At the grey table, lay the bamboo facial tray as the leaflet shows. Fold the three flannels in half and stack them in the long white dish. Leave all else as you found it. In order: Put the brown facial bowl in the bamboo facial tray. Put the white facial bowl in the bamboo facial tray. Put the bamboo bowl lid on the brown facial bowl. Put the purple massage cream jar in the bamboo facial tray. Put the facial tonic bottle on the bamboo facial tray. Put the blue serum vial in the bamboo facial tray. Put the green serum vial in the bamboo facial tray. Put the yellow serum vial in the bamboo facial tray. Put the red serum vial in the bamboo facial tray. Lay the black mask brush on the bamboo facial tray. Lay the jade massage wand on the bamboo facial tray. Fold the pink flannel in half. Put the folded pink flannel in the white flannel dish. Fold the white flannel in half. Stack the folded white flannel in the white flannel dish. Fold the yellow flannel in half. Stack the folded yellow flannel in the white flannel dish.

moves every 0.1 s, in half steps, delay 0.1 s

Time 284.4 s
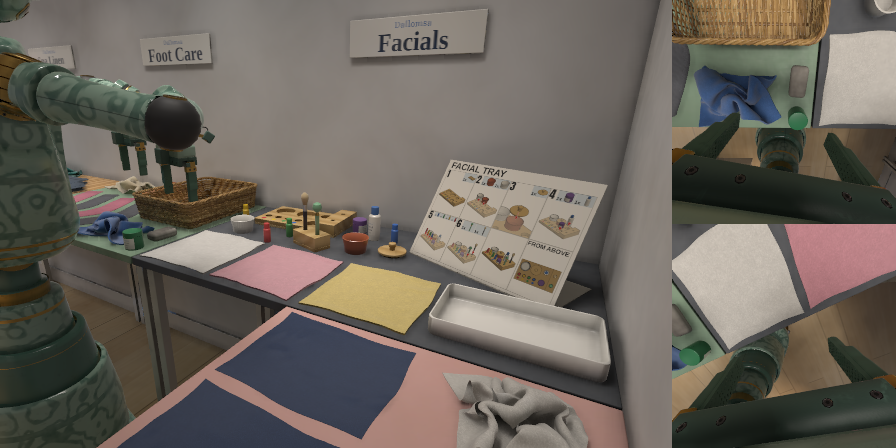C518 R400563494500600501575500433110e427514426 L346560550500600499575500433110e292499599

hold
B500498502
B499494508
B499489515
B499484523
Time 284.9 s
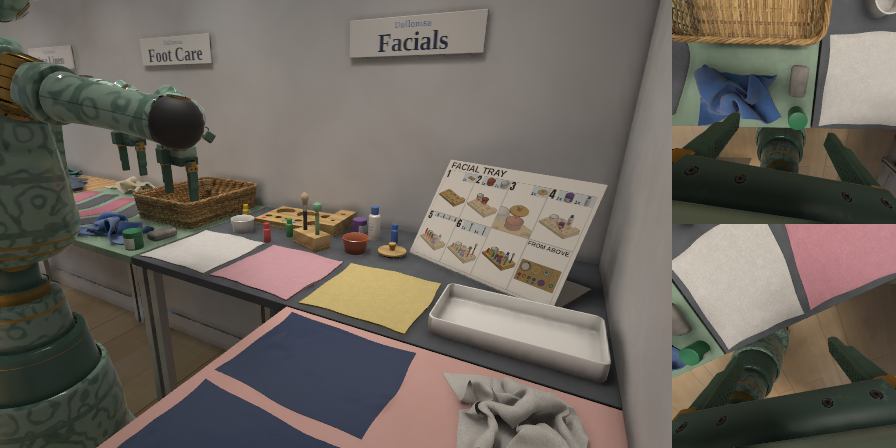C518 R401563495500600501576500435110e430514428 L346560549500600499576499435110e291499597

B498479530
R500500500 B497473537
B497468544
B498464550
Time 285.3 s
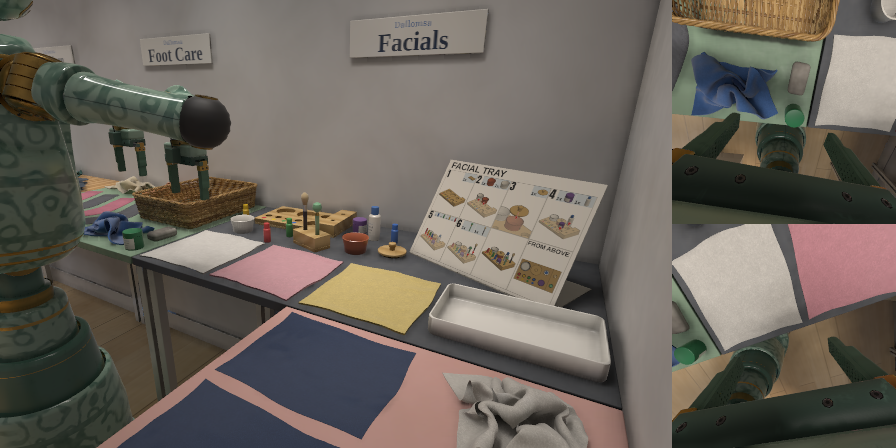C518 R407563498500600501583500444110e443514434 L345560545500600499583499444110e285500587

B498460555
B497457560
L500498498 B497454564
B497452567
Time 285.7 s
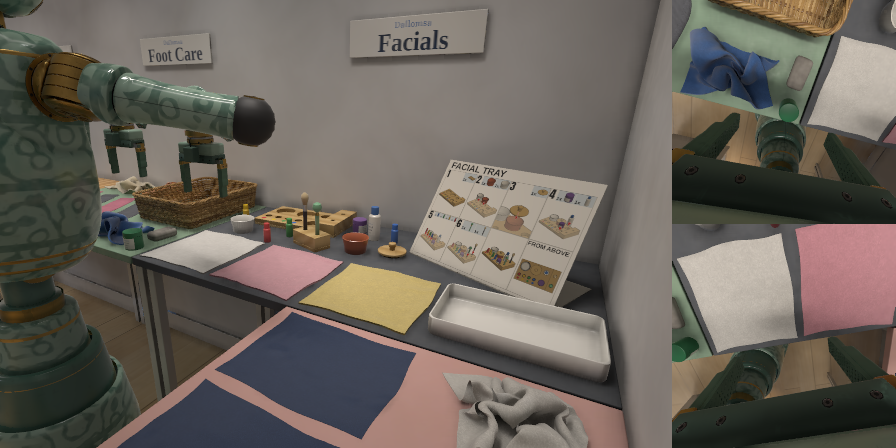C518 R415563504500600501592500460110e462514448 L346560540500600499592499460110e279499570

B498450570
B498449571
B497449570
B497448571
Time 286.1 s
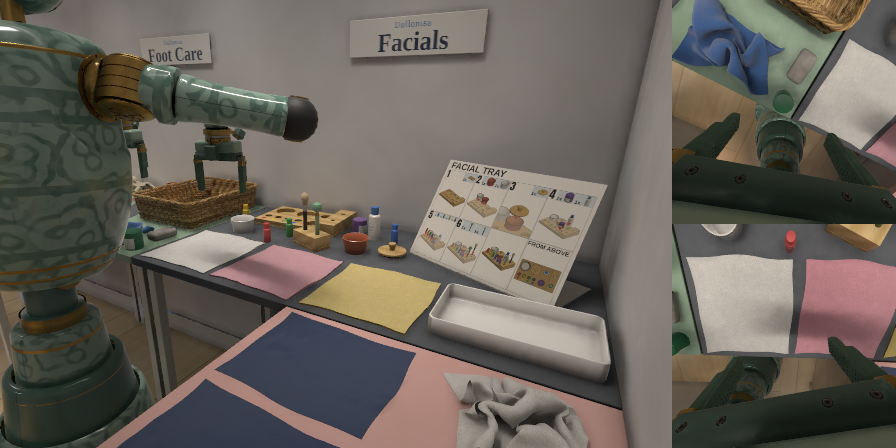C518 R423563514500600501598500481110e481514469 L348560533500600499598500481110e276499548

B497449570
B497451568
B498453565
B498456561
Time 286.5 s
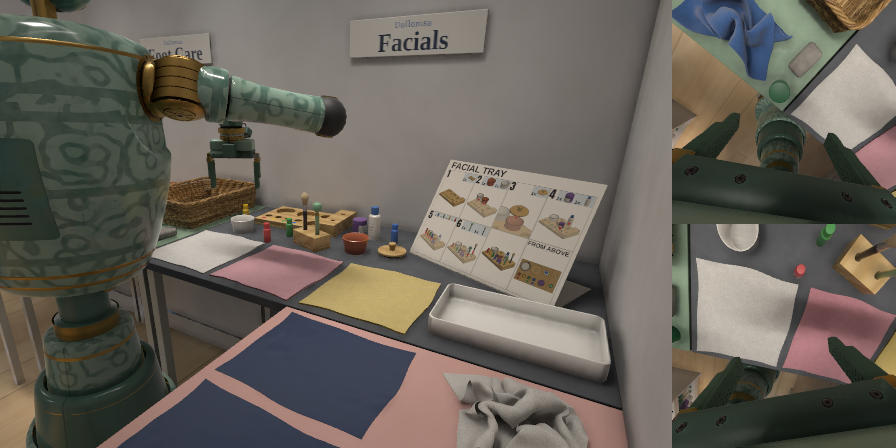C518 R428563524499600501600501502110e495514493 L351560528500600499600500502110e278499527

B497459557
B497462552
B498467546
B498471540
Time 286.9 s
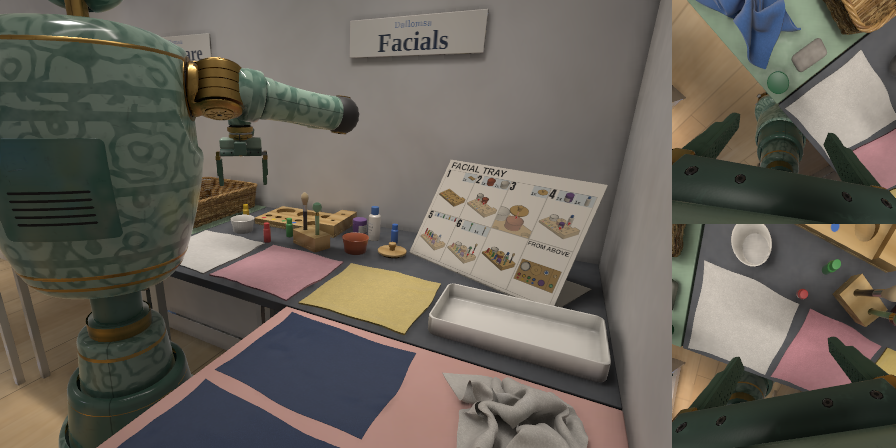C518 R431563533499600501598501518110e501514513 L354559524500600500598500518110e282499511

B498476534
B498481526
B498487518
B499492511
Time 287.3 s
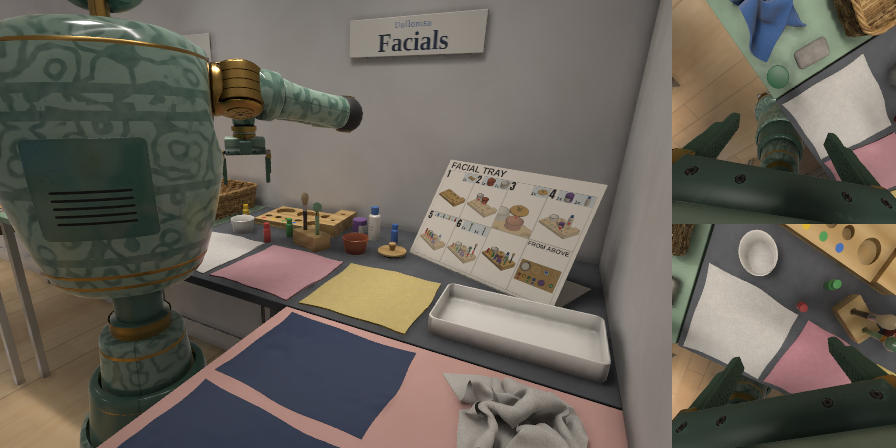C518 R432563538499600501596501527110e504514524 L356560522500600500596500527110e285499503

hold
hold
hold
hold
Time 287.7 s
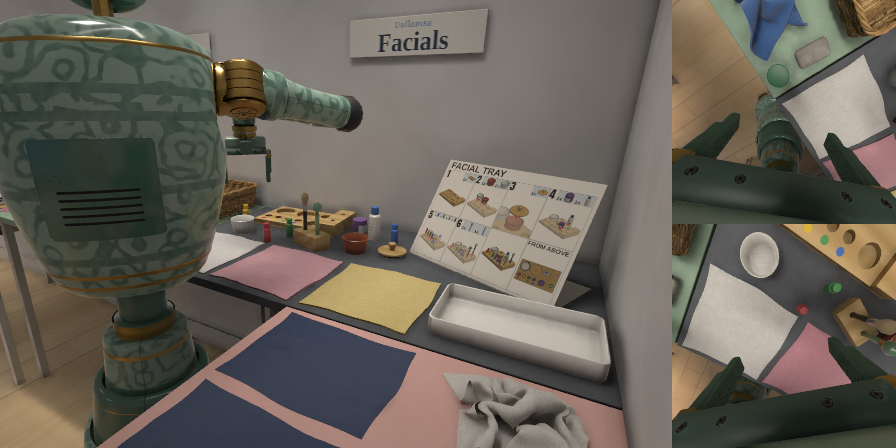C518 R432563538499600501596500527110e504514525 L356560522501600500596500527110e286499503

hold
hold
hold
R510498497500502500500
R524496495502506500500
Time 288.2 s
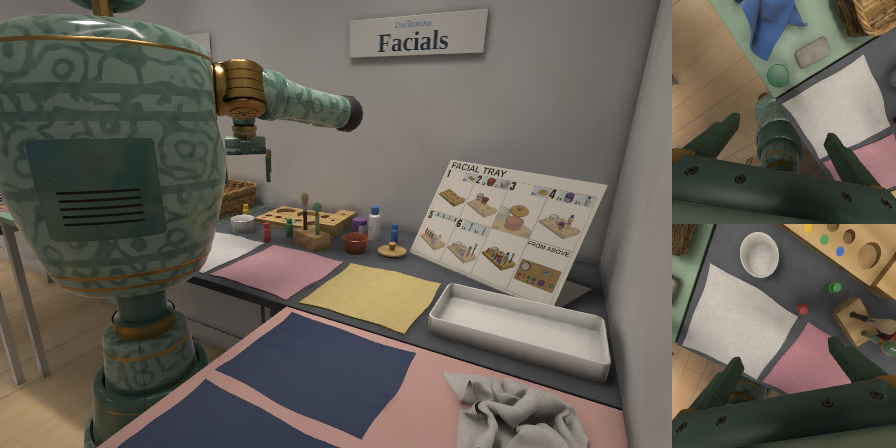C518 R433563538499600501596500526110e505513524 L356560522501600499596500527110e286499503

R542496495502510500500
R560494493504516498500
R575494489504524498500
R581492488506528497500
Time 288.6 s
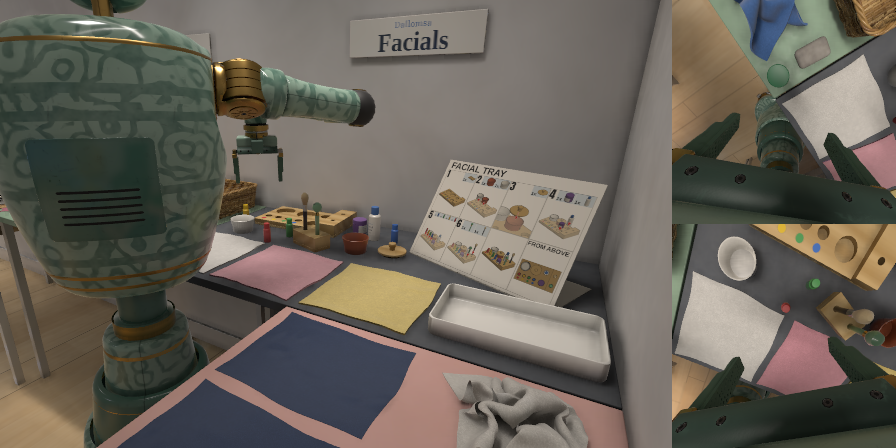C518 R445562537500600503599499514110e514508512 L356560522501600499596500527110e286499503

R585492488506532497500
R583494490506532497500
R580496493508532497500
R576498493508534497497
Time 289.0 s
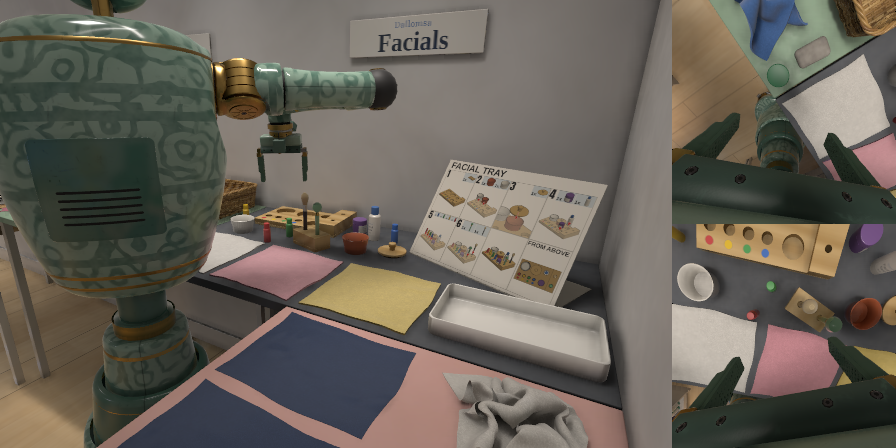C518 R464561535503600508599497489110e523496492 L356560522501600499596500527110e286499503

R569498490508534497500
R567500490507534495500
R565502490505532495500
R565506490506534497500e500478446
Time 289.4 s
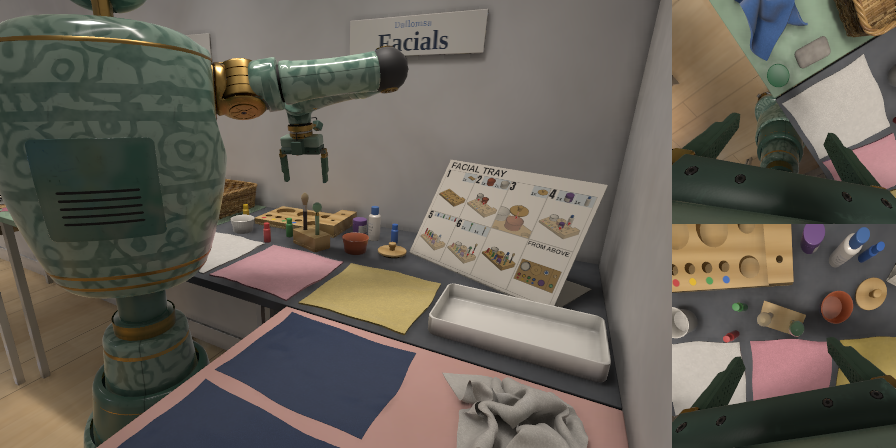C518 R479562533508599512593496464107e525487478 L356560522501600499596500527110e286499503

R564508492508534497500e498484450
R560512493508532497496e497486460
R557516491508532497500e494488468
R555520491508534497500e497490472
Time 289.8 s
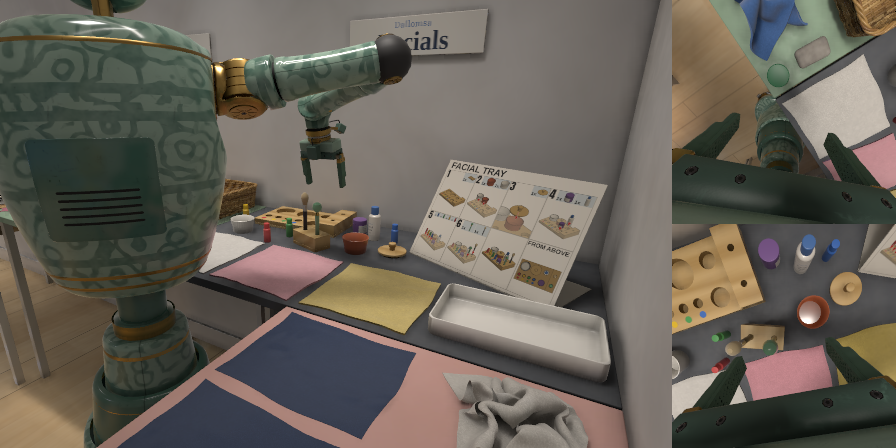C518 R493565532514598514581497441103e524484468 L356560522501600500596500527110e286499503

R555526491508534497500e496496482
R558534493505532495500e501500488
R554546494506530497500
R550558494506528497497
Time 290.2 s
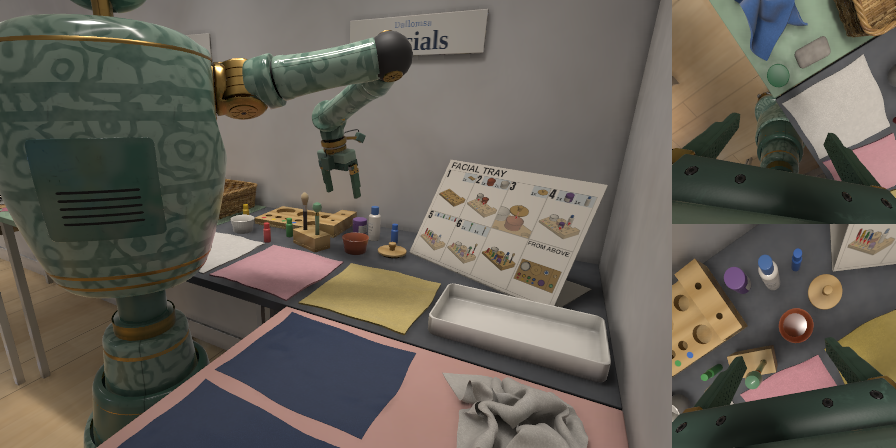C518 R505573530519597515563499423103e524484465 L356560522501600500596500527110e286499503

R539570493504516498500
R530578494
R520574496
R510564497
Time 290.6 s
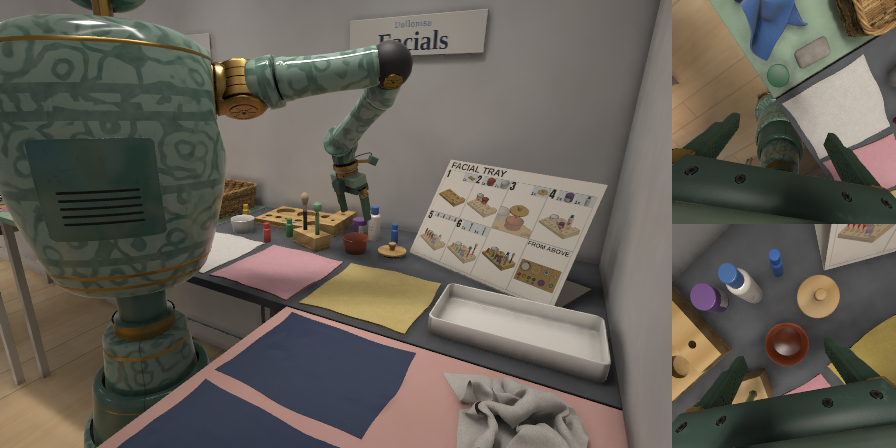C518 R512588530521597515558500418100e525487470 L356560522501600500596500527110e286499503

R502544498
R500526498
R500510498
hold
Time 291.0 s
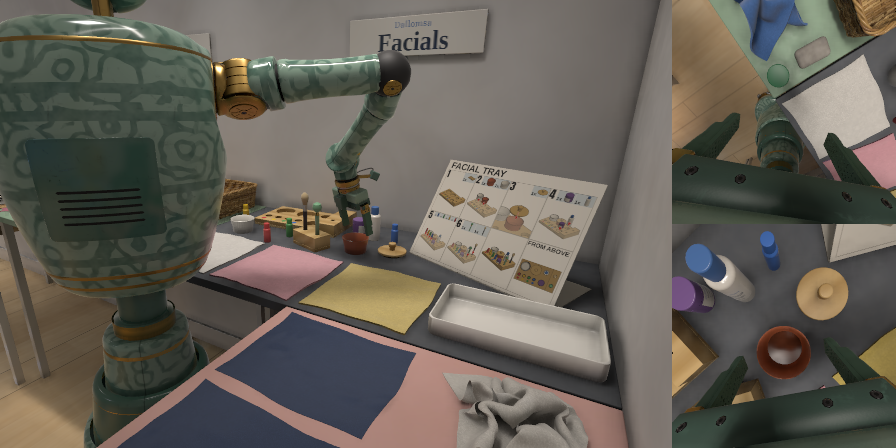C518 R513597529521597515558500418100e525491476 L356560522501600500596500527110e286499503

hold
hold
R500502502
R500508502
R500516502
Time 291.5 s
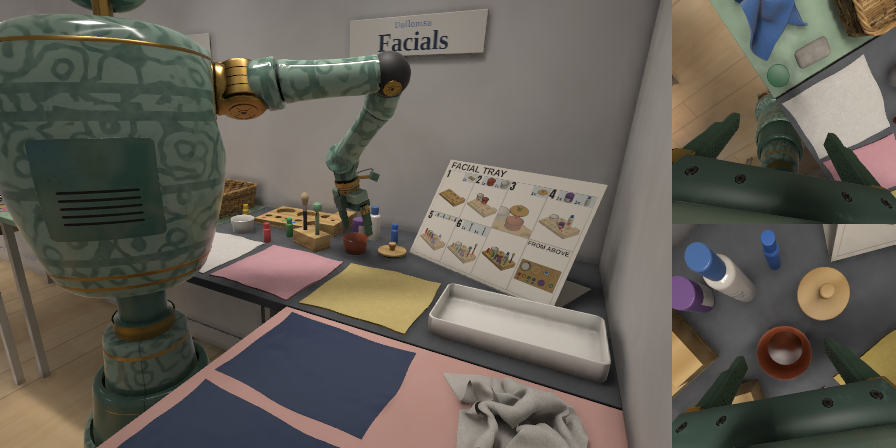C518 R513597530521597515558500418100e525491477 L356560522501600500596500527110e286499503

R502522502
R502528502
R502530502
R502528502
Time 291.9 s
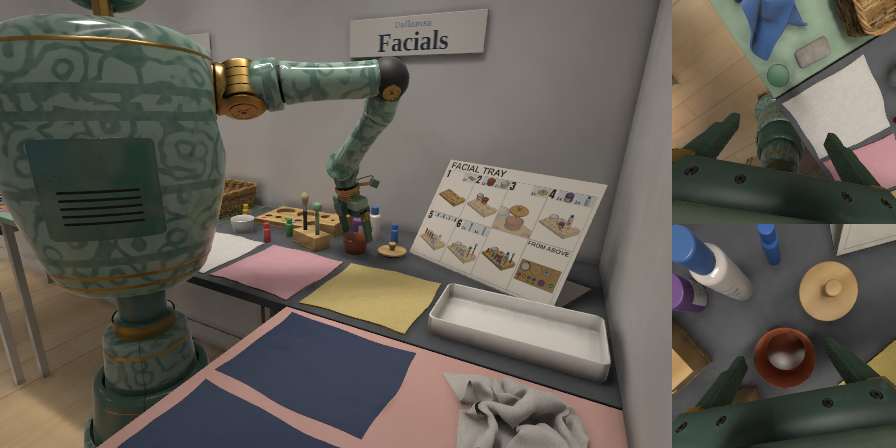C518 R513604530521597515558500418100e525494481 L356560522501600500596500527110e286499503

R500524500
R500518498
R500508500
R500504500
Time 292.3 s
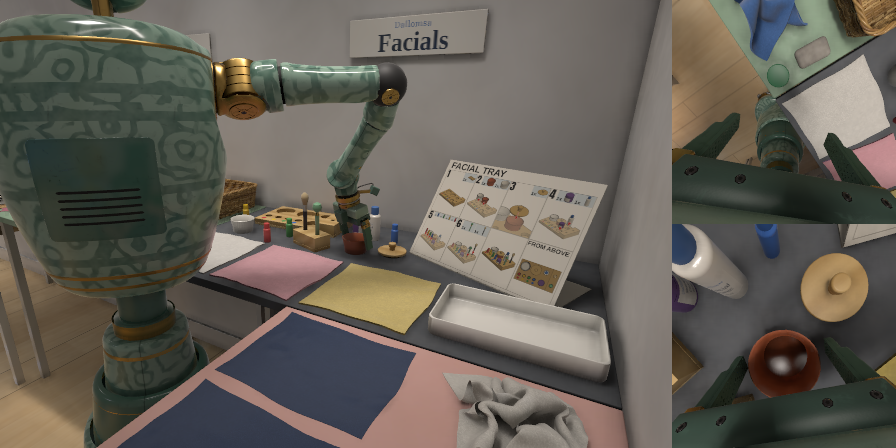C518 R513608530521597515558500418100e525496484 L356560522501600500596500527110e286499503

hold
hold
R500498500500500500495
hold
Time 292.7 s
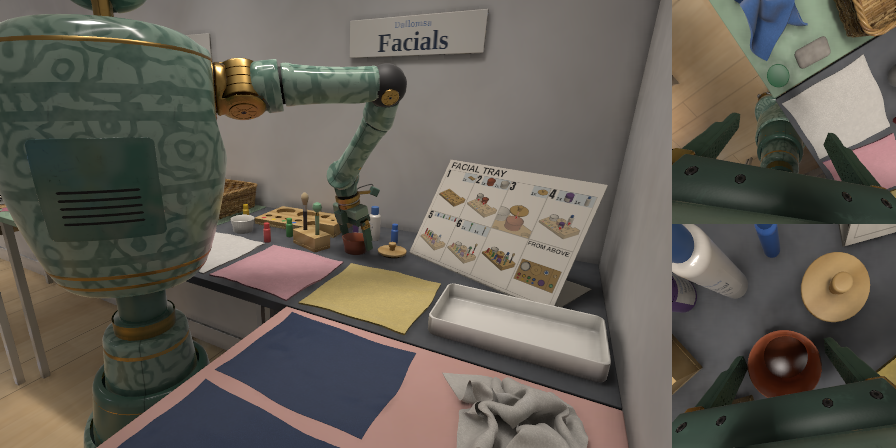C518 R513608530521597515558500418095e525497484 L356560522501600500596500527110e286499503

R500498498500500500495
hold
R500500500500500500495
R500500500
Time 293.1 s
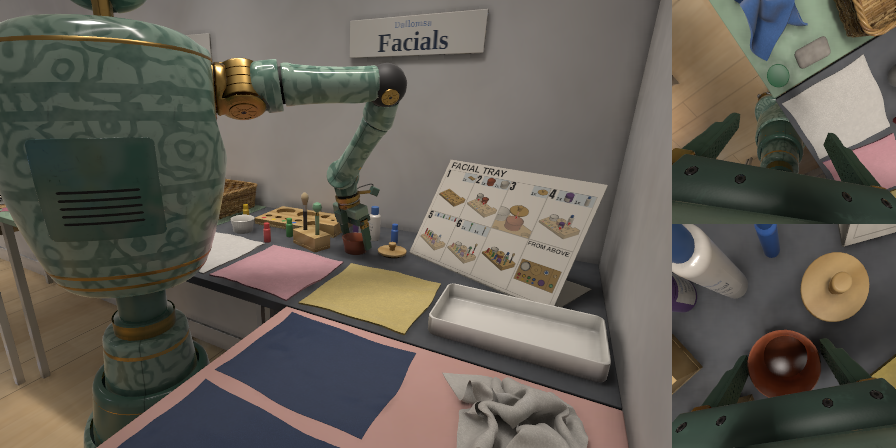C518 R513608530521597515558500418085e525497484 L356560522501600500596500527110e286499503

R500500500500500500495
hold
R500498498500500500495
hold
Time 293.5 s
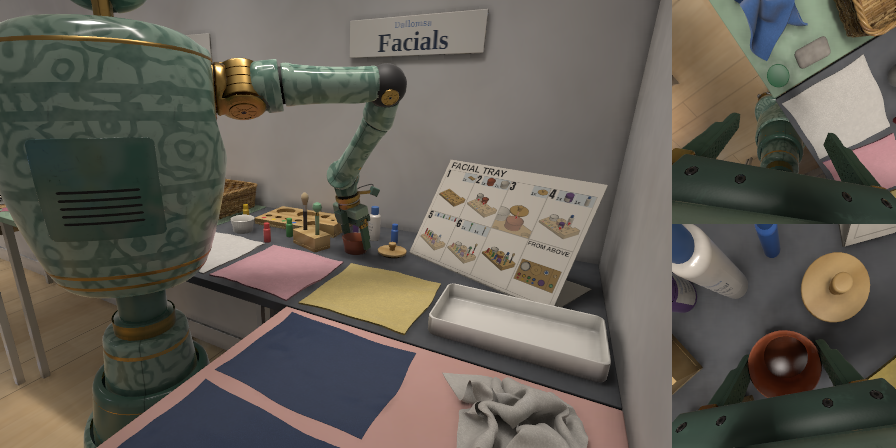C518 R513608530521597515558500418078e525497484 L356560522501600500596500527110e286499503

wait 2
R500500500500500500495
R500498500
R498490500e502502486
R498480500e502498482
R498464500
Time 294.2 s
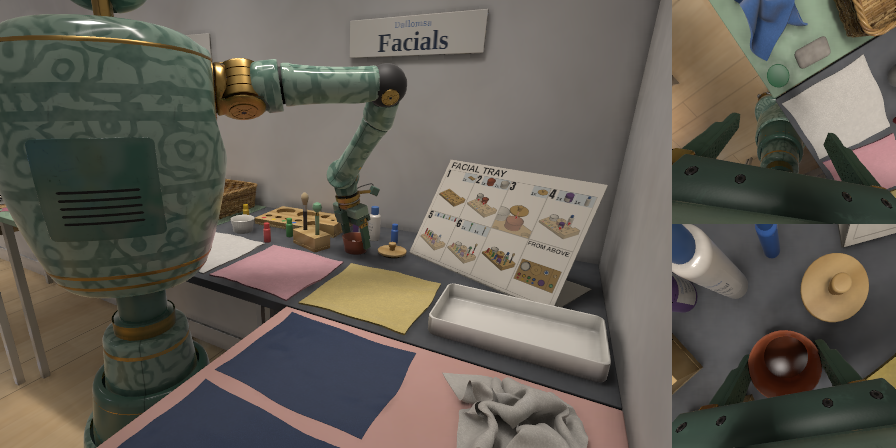C518 R513607531521597515558500418078e525496482 L356560522501600499596500527110e286499503

R500448500
R497436504
R491430511
R487432524500496500500
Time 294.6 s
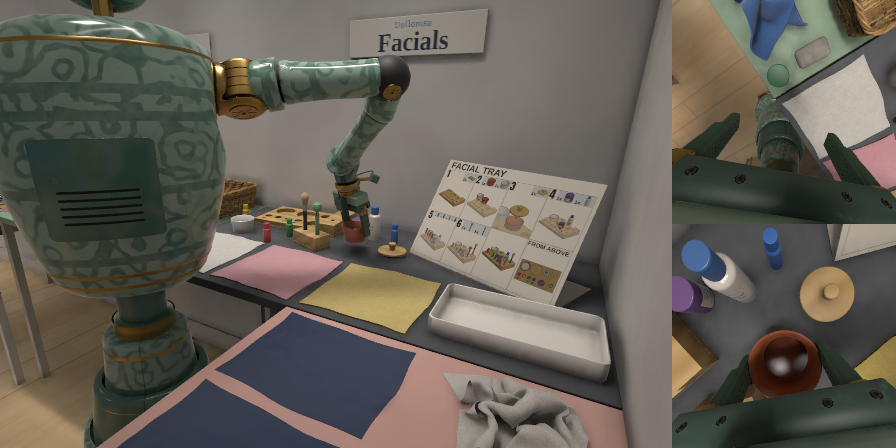C518 R513594531521597515558500418078e525491474 L356560522501600499596500527110e286499503

R480440535500492500500
R473454547500490500500
R469464558500490500500e501520528
R467476564500490500500
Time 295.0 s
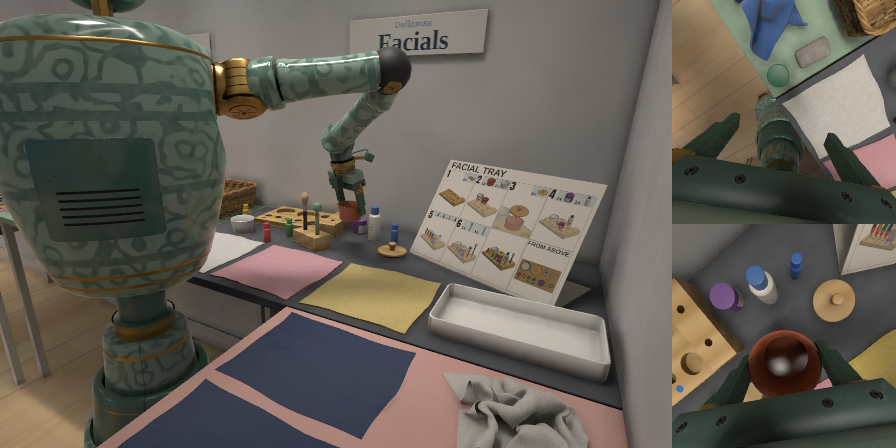C518 R508582540520597516563500422078e525491477 L356560522501600500596500527110e286499503

R466482567502488500500
R463488565502488500500
R463492565500490500500
R463496565500490500500
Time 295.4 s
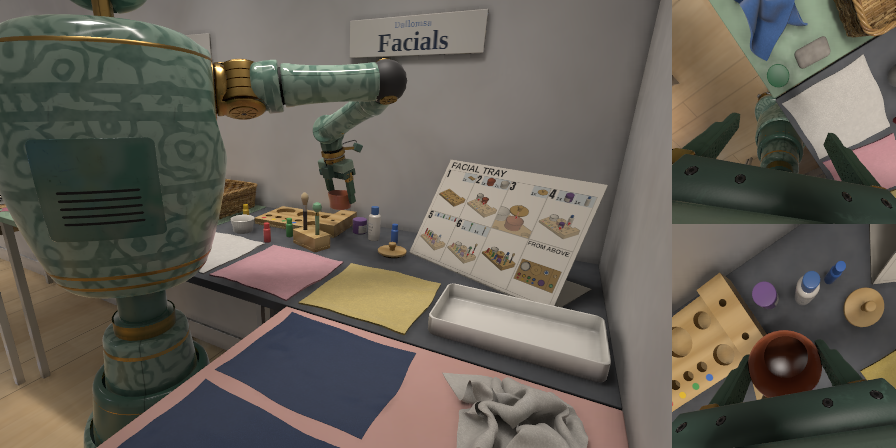C518 R500579554519597518569500428078e524497489 L356560522501600500596500527110e286499503

R464498567502490500500
R464498567502490498500
R463500565500490500500
R464502567500490500500
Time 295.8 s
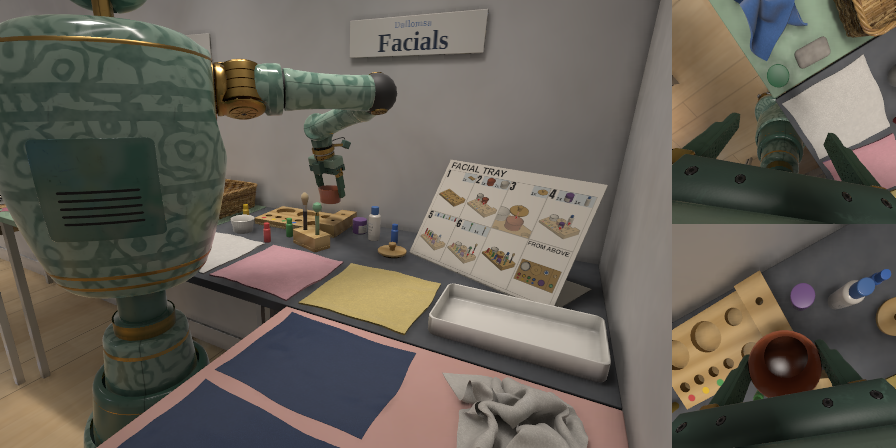C518 R492579569517597519574500433078e520503502 L356560522500600500596500527110e286499503

R466504567502490500500
R463506565502490500500
R463506565502488500500e464516557
R465508565502488500500e464516551
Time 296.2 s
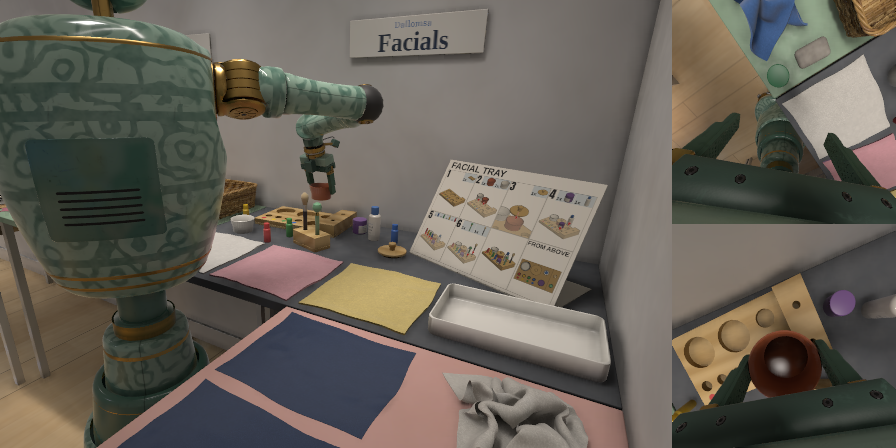C518 R483580584516597520579500439078e512509515 L356560522500600500596500527110e286499503

R465512565502490500500e458518553
R465518563502488500500e456522550
R467522562502488500500
R472538554502490500500
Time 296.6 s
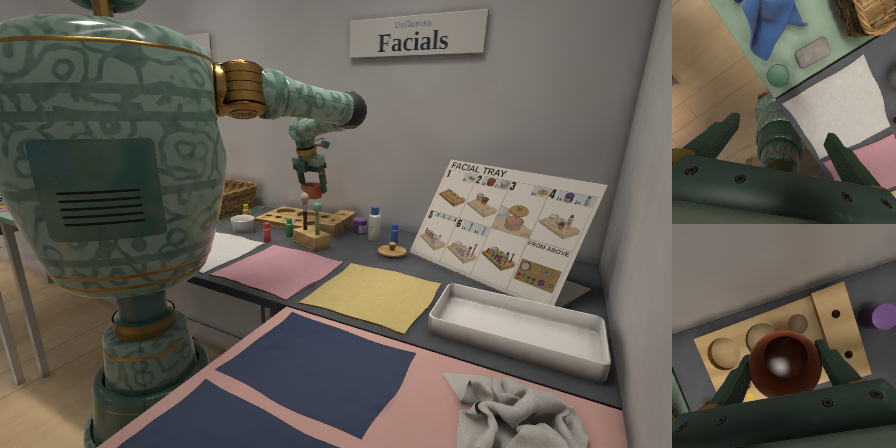C518 R475584598514597521584500446078e502514526 L356560522500600500596500527110e286499503

R479548543502492500500
R487552526
R495552511502498498500
R500538502
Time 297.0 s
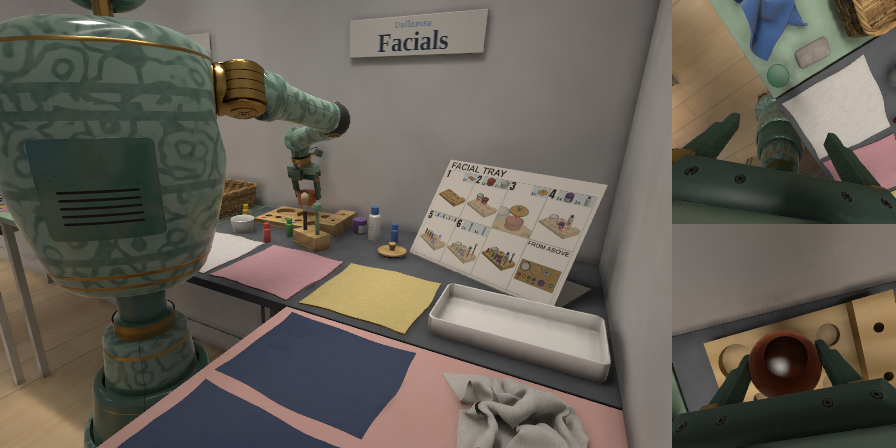C518 R471595607513597522587500450078e494520532 L356560522501600500596500527110e286499503

R502522498
R502510498
hold
hold
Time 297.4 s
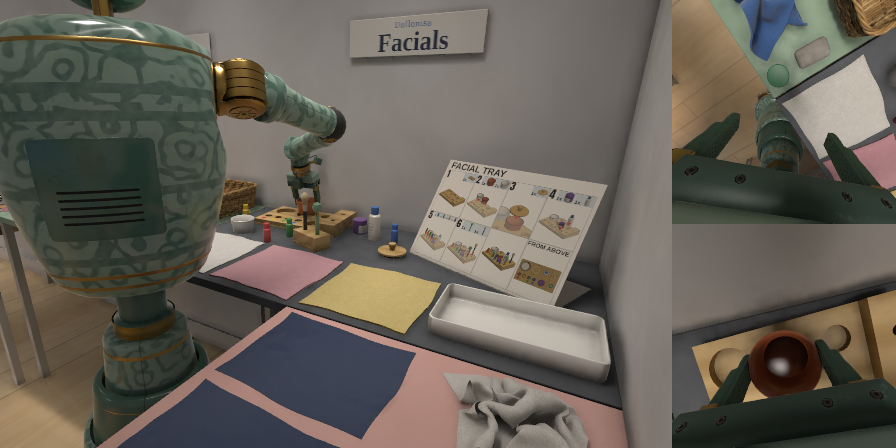C518 R471599607513596523587499451078e493522532 L356560522501600500596500527110e286499503

R500498498
hold
R498502498
R498504496
R495504495
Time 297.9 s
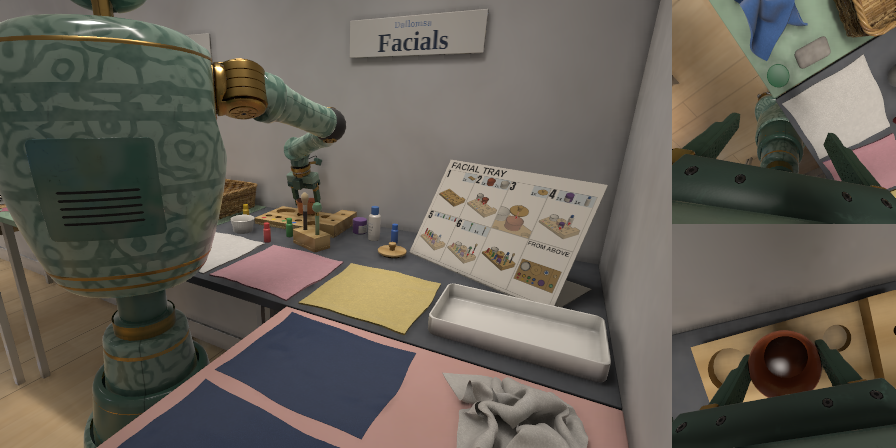C518 R470600606513596523587499451078e493522532 L356560522501600499596500527110e286499503

R495504495
R498504496
R500506498
R500506500
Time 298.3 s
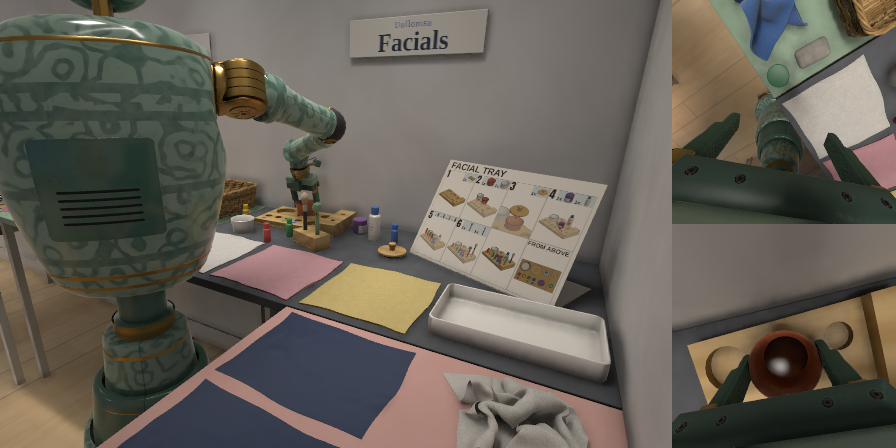C518 R470602606513596523587500451078e493522532 L356560522501600499596500527110e286499503

R500504500
R500504498
R500506498
R500508500
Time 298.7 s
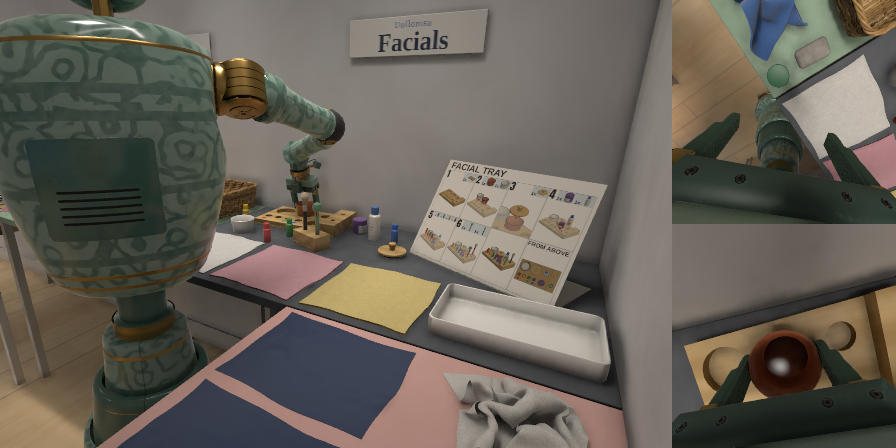C518 R470603606513596523587499451078e492523532 L356560522501600500596500527110e286499503

R500508500
R500506498
R500504498
R500504500
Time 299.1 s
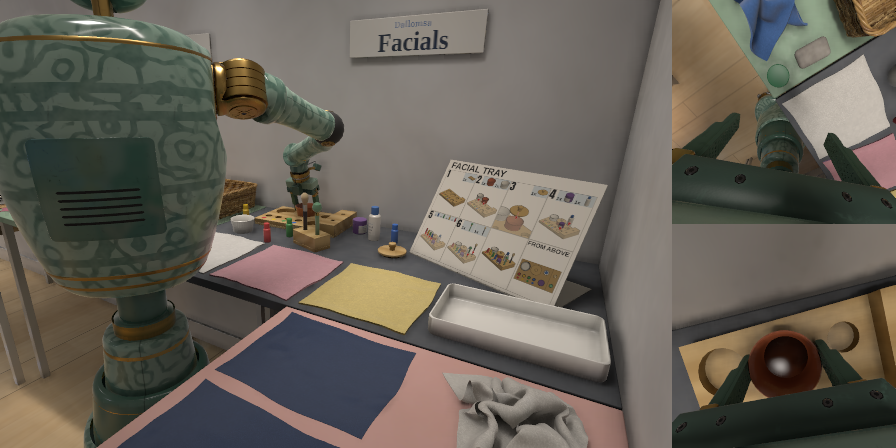C518 R470605606513596523587499451078e492524532 L356560522501600499596500527110e286499503

hold
R500498498
hold
hold
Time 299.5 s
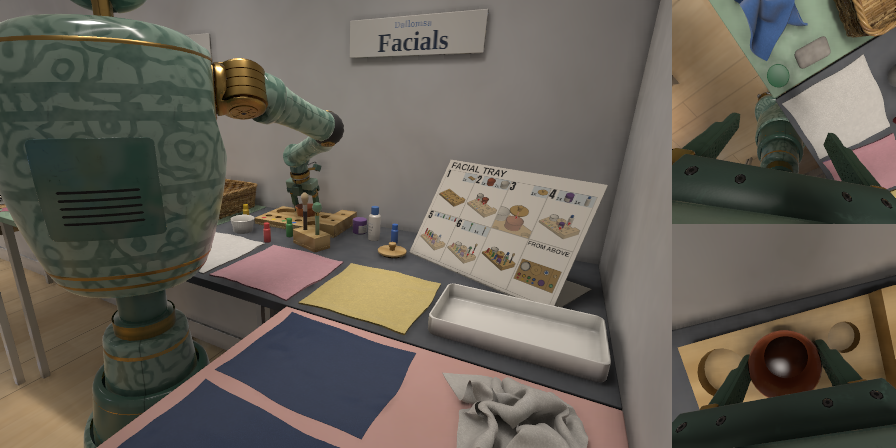C518 R470605606513596523587500451078e492524532 L356560522501600499596500527110e286499503

hold
hold
hold
R500498500500500500516
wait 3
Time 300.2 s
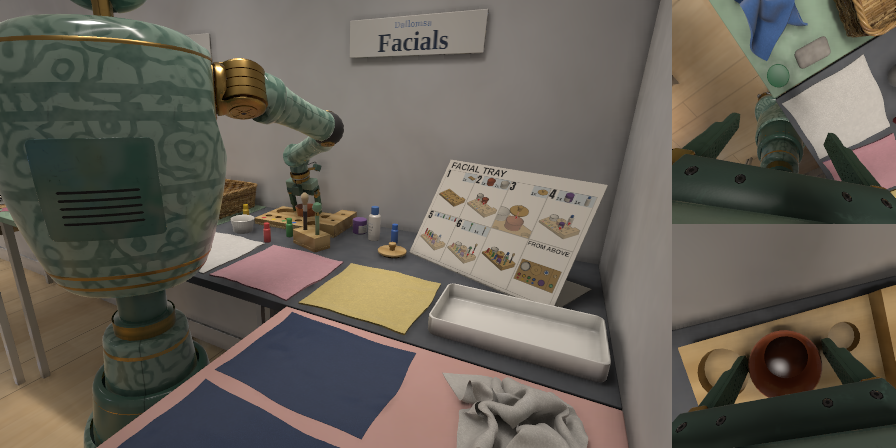C518 R470605606513596523587499451094e491524532 L356560522501600500596500527110e286499503

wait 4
R500490498
R500478498
R498458498
R491444495
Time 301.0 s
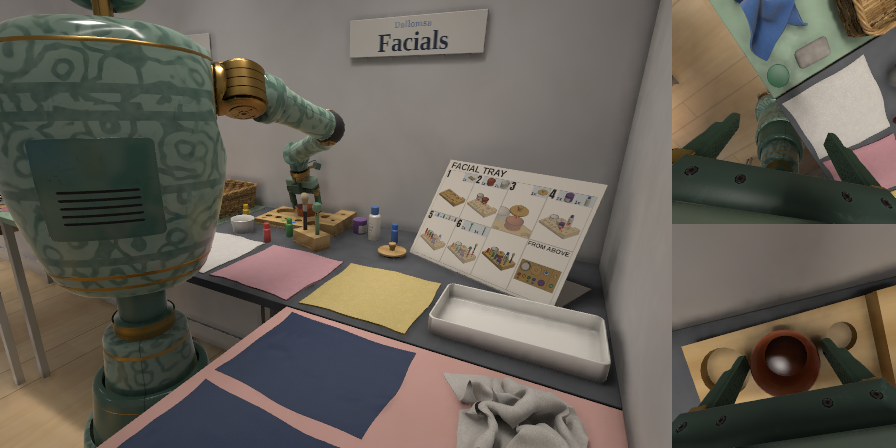C518 R470603606513596523587499451094e492523532 L356560522501600499596500527110e286499503

R474440485500492502500
R456444473500484500500
R441458465502478500500
R431474460502472500503
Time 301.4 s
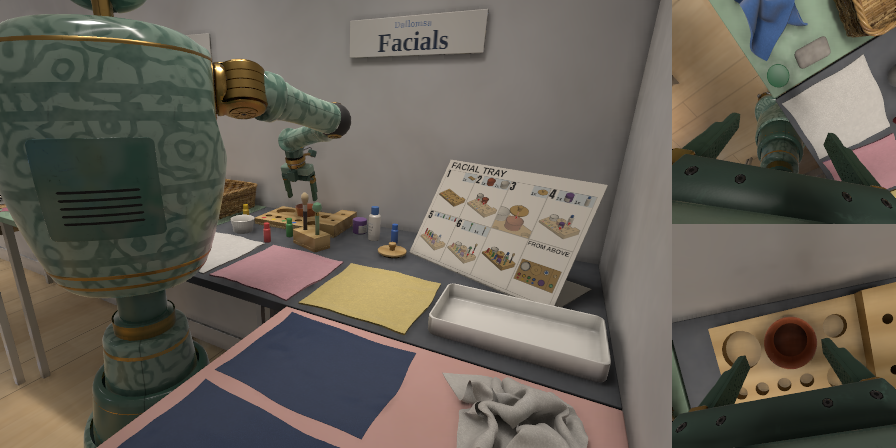C518 R463589602511596525591500458094e498517529 L356560522501600499596500527110e286499503

R427486458500470500500
R426494456500470500500
R424500457502472500503
R424504457502474500504
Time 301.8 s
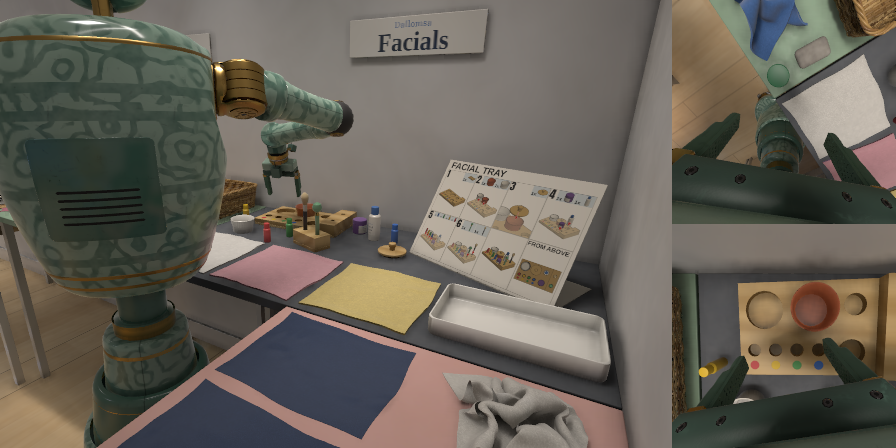C518 R447586592506596528598500479100e497518530 L356560522501600499596500527110e286499503

R424506455500474500500
R426510456500474502500e480508515
R428514456500476502500
R431518458502480500500
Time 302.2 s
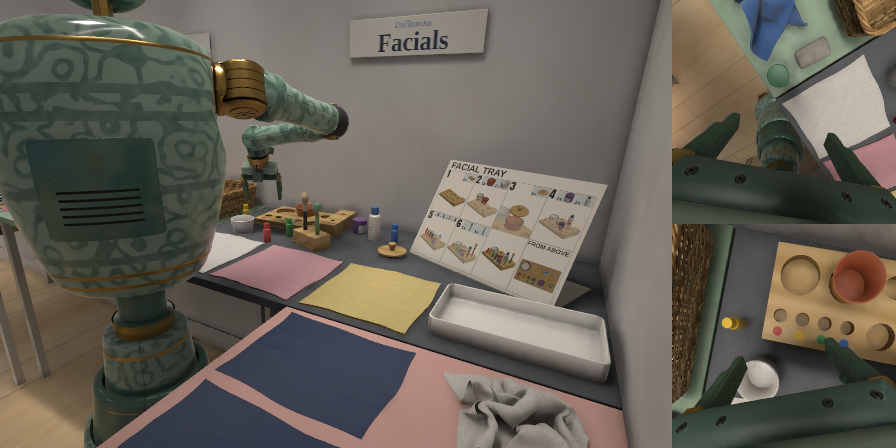C518 R430588583500595530600501499101e493520533 L356560522501600499596500527110e286499503

R437526463502484500500
R452532471500490500500
R472528483
R489520491
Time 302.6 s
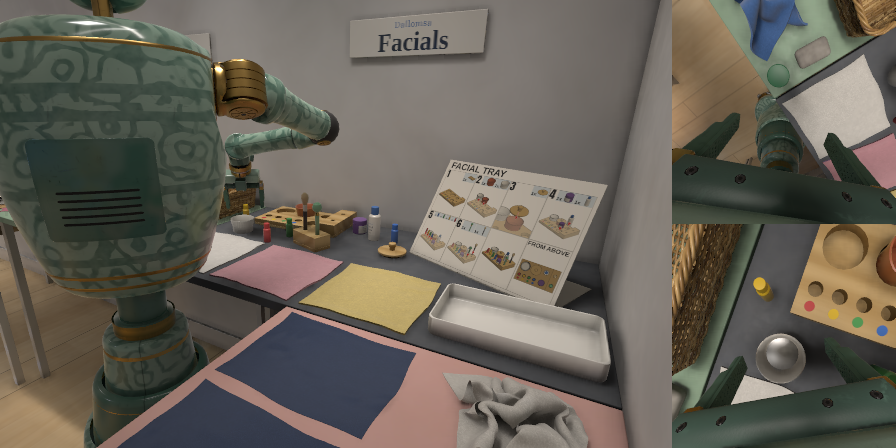C518 R419593576497595531600500509101e488524535 L356560522501600500596500527110e286499503

R498510496
hold
hold
hold
R500504500
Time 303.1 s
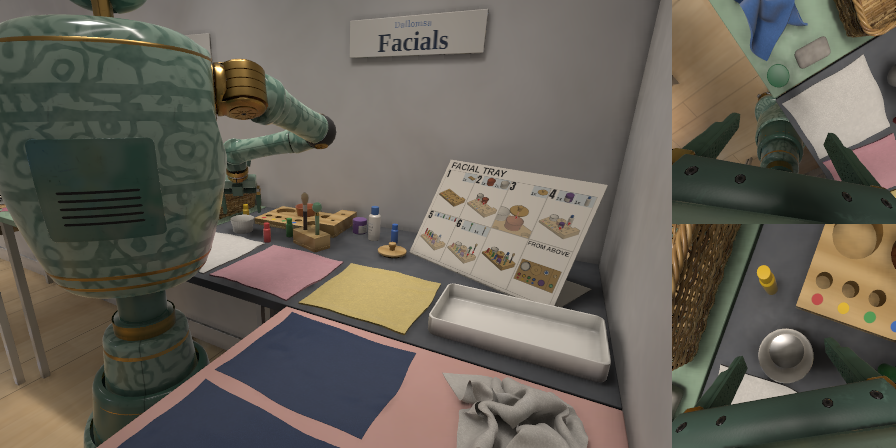C518 R417596575497595531600500509101e486526535 L356560522501600500596500527110e286499503

R500512500500498500500
R500522500
R500530500
R500534500
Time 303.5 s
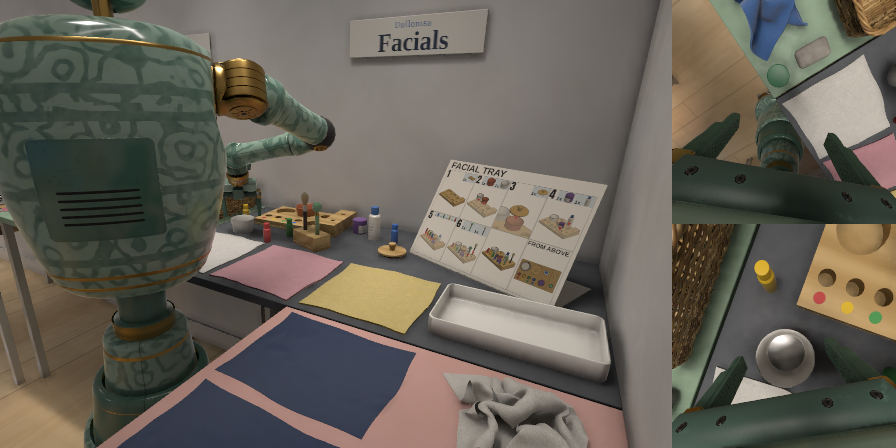C518 R417601575497595530600500510101e485528534 L356560522501600500596500527110e286499503

R500534500
R500524500
R500514498
R500506498
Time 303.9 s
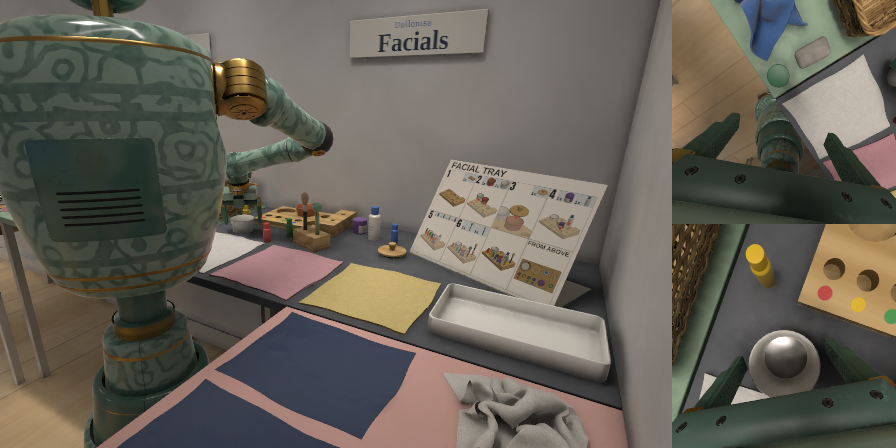C518 R417607575497595530600500510101e484531534 L356560522501600500596500527110e286499503

hold
hold
R500500500500500500495
hold
hold
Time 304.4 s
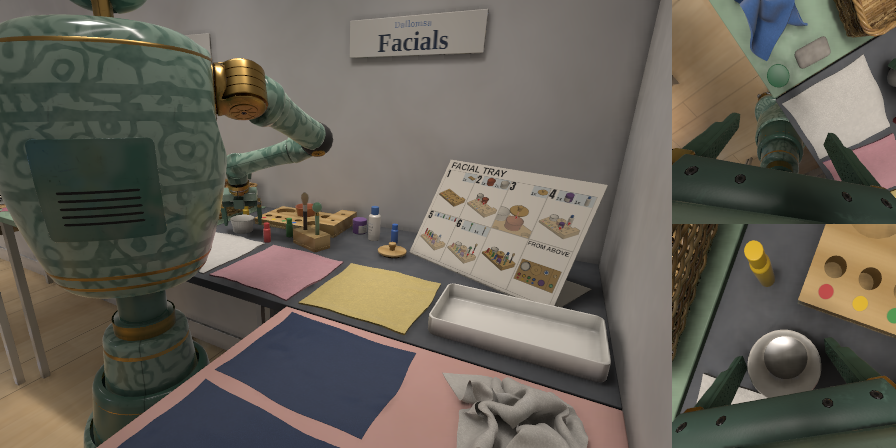C518 R417607575497595530600500510096e484532534 L356560522501600500596500527110e286499503

R500498498502500500495
hold
R502500500500500500495
hold
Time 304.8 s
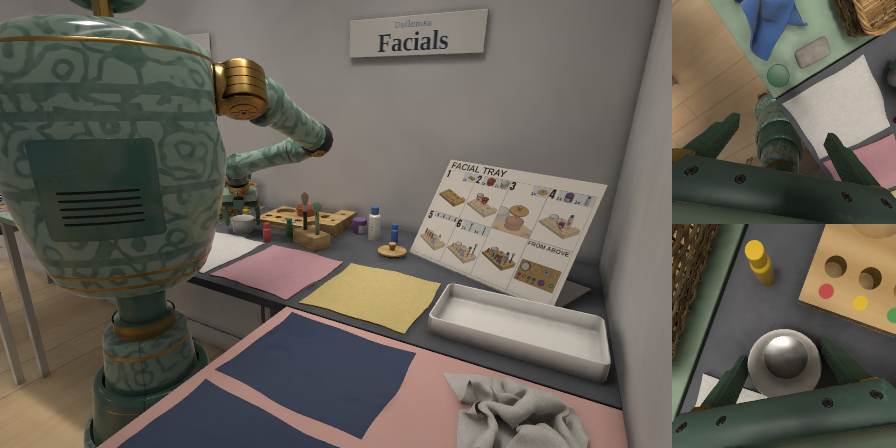C518 R417607575497595531599500510086e484532534 L356560522501600500596500527110e286499503

R500498500500500500495
hold
R500498498500500500495
hold
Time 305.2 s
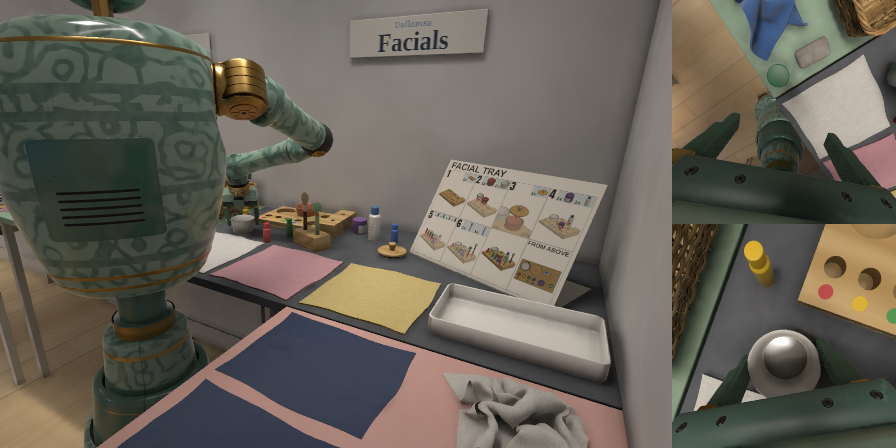C518 R417607575497595531599500510079e484532534 L356560522501600500596500527110e286499503

R500500500500500500495
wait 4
R500492500
R500480500
R502462502
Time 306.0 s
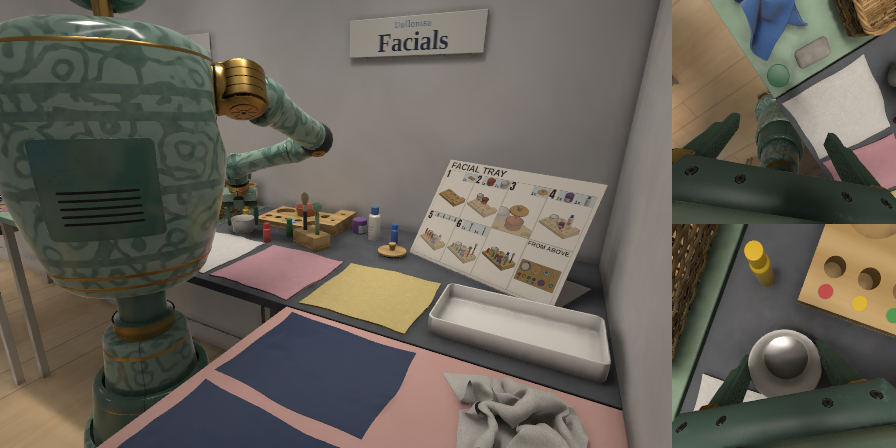C518 R417606575497595531599500510079e485531534 L356560522501600499596500527110e286499503

R507450507
R519448522500498500500
R529454539500494500500
R538466550500492500500
